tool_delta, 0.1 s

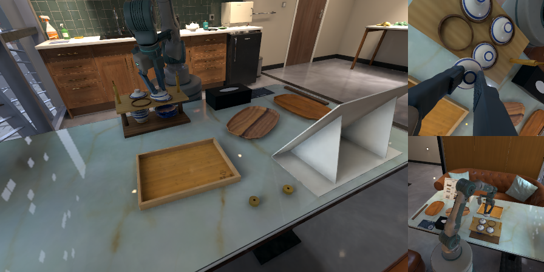R -178 250 712, 2 96 29, 71 -21 67, 24. Base. Camera 1187, -2 56 83, 100 3 0

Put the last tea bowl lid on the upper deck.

R552472503501501500476 B500500500
